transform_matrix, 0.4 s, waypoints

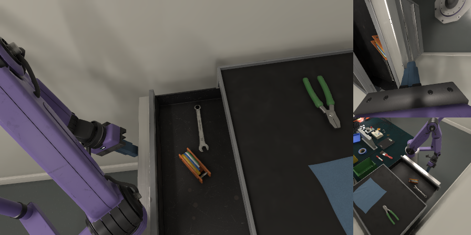R 261 159 918, 36 -35 -87, -62 61 -50, 0. Camera 180 -183 1553, 32 42 -85, 65 -75 -12
matrix: -0.702 -0.617 0.355 0.261 -0.712 0.608 -0.351 0.159 0.000 -0.499 -0.866 0.918; gripper: 0.000

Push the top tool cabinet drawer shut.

matrix: -0.702 -0.617 0.355 0.310 -0.712 0.608 -0.351 0.111 0.000 -0.499 -0.866 0.919
